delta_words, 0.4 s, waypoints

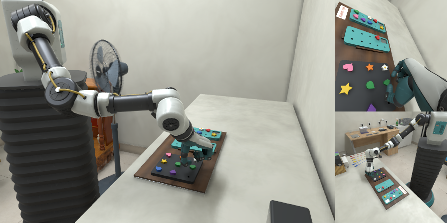R 86 415 667, 0 100 0, 82 0 57, 11, tips 17 28 106, 18 66 108, 7 43 74, -10 41 66, -21 39 59. Base. Camera 452, 0 33 94, 100 0 0

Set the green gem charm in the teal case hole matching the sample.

R down 20 tipaway 0 open 1t500500500i500500500m500500500r500500500l500500500 B500500500
